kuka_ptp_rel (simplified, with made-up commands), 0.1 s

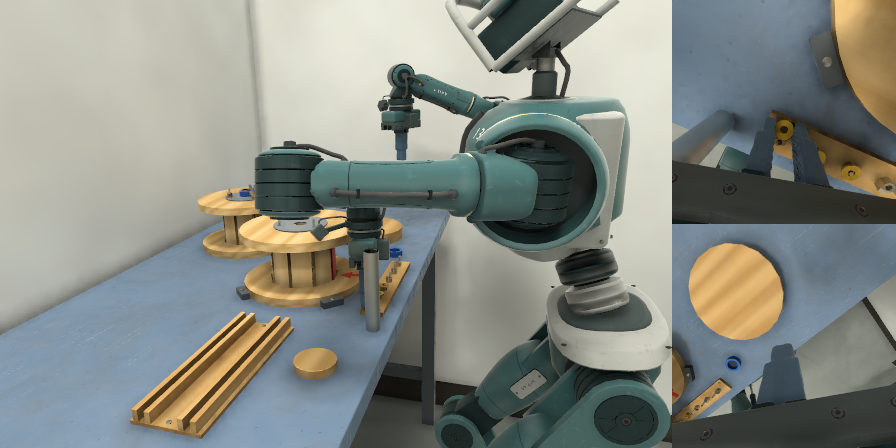R joints 111 84 -86 107 -79 114 -126, 355 -433 218, 0 0 -100, -47 -88 0, 0. L joints 95 26 -105 122 -90 83 -75, 319 75 26, -4 11 -99, 17 -98 -11, 18. Torso joints 326. Base. Camera 81 904 424, 32 -91 -28, -95 -32 -5

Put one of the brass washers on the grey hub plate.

R: PTP_REL {A1 0.01, A2 0.06, A3 0.01, A4 0.04, A5 0.00, A6 0.00, A7 -0.01}
L: PTP_REL {A1 1.10, A2 0.22, A3 1.12, A4 0.33, A5 1.62, A6 0.90, A7 -0.08}
L: GRIP(0.0)
